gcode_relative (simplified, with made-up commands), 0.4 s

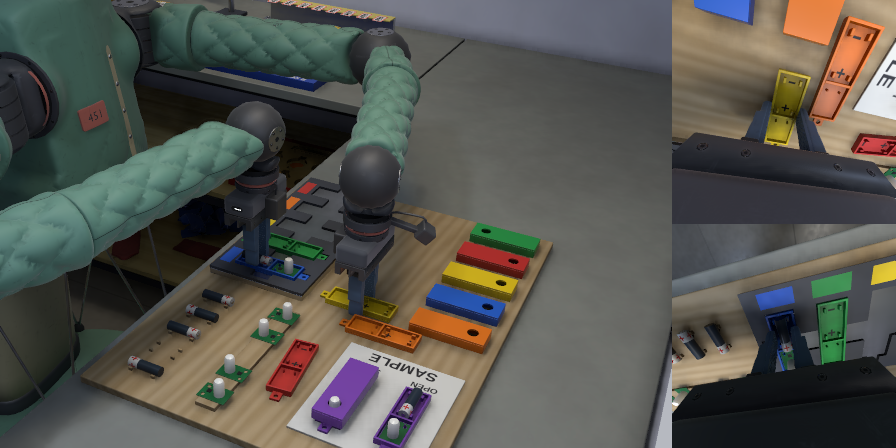R 561 -231 865, 1 0 -100, 12 99 0, 21. L 746 -265 845, 0 0 -100, -12 -99 0, 35. Camera 1012 -1268 1579, -26 83 -50, 95 32 4

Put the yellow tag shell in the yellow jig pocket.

T1 G91 G1 X-0.9 Y0.6 Z9.4 A0.0 B0.6 C0.0 S20.6
T2 G91 G1 X0.0 Y-0.1 Z0.0 A0.0 B0.0 C0.0 S29.2
